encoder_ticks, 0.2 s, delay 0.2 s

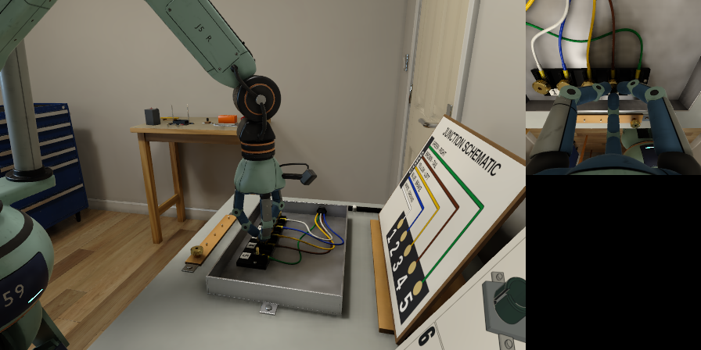R joints -23 35 100 -4 38 146, 461 201 42, 1 0 -100, -50 -86 -1, 9, tips 0 -12 144, 11 8 145, -10 6 144. Torso joints 290. Base. Camera 622 -348 343, -26 91 -31, 96 26 -3
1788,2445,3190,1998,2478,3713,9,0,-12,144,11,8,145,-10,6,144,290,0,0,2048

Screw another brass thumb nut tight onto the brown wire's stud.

1787,2450,3189,1998,2477,3713,27,0,-22,147,19,11,147,-19,11,147,290,0,0,2048
